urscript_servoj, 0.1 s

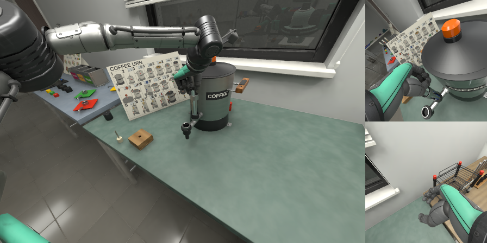R joints 152 66 -105 93 -104 83 -76, 624 -375 1135, 54 35 -77, 43 -90 -11, 35, tips 15 22 125, 24 71 126, 7 72 125, -10 40 66, -21 39 60. L joints 137 30 -114 91 78 -90 113, 636 162 946, 12 -5 -99, -59 -81 -3, 0, tips 25 -57 117, 25 -62 125, 7 -52 123, -10 -42 56, -22 -42 51. Torso joints 135. Base. Head 20 24. Camera 209 33 1178, 71 31 -63, 33 -94 -9
servoj([2.6449, 1.1487, -1.8340, 1.6295, -1.8193, 1.4418, -1.3258]) # right
rq_move(163) # right
set_thumb([0.015, 0.022, 0.125]) # right
set_index([0.024, 0.071, 0.126]) # right
set_middle([0.007, 0.072, 0.125]) # right
set_ring([-0.010, 0.040, 0.066]) # right
set_little([-0.021, 0.039, 0.060]) # right
servoj([2.3834, 0.5166, -1.9915, 1.5828, 1.3545, -1.5701, 1.9647]) # left
rq_move(255) # left
set_thumb([0.025, -0.057, 0.117]) # left
set_index([0.025, -0.062, 0.125]) # left
set_middle([0.007, -0.052, 0.123]) # left
set_ring([-0.010, -0.042, 0.056]) # left
set_little([-0.022, -0.042, 0.051]) # left
set_torso([0.135])
set_base([0.000, 0.000, 0.0000])
set_head([0.3494, 0.4243])

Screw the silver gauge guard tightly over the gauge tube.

servoj([2.6468, 1.1530, -1.8330, 1.6300, -1.8182, 1.4418, -1.3290]) # right
set_ring([-0.010, 0.041, 0.066]) # right
servoj([2.3658, 0.4241, -1.9940, 1.4814, 1.4083, -1.6703, 2.0995]) # left
set_thumb([0.022, -0.072, 0.107]) # left
set_index([0.021, -0.043, 0.117]) # left
set_middle([0.005, -0.040, 0.116]) # left
set_ring([-0.010, -0.043, 0.056]) # left
set_little([-0.021, -0.041, 0.051]) # left
set_base([0.000, 0.000, -0.0004])
